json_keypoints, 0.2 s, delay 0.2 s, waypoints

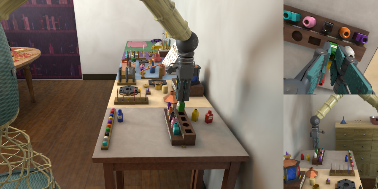R 861 -184 135, 0 -1 -100, 30 95 -1, 11. Camera 431 -911 494, 29 87 -39, 95 -32 0
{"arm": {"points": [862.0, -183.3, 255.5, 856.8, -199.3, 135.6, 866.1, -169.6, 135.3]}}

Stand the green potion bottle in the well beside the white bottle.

{"arm": {"points": [863.2, -184.1, 251.5, 860.4, -194.9, 131.6, 866.3, -175.8, 131.4]}}
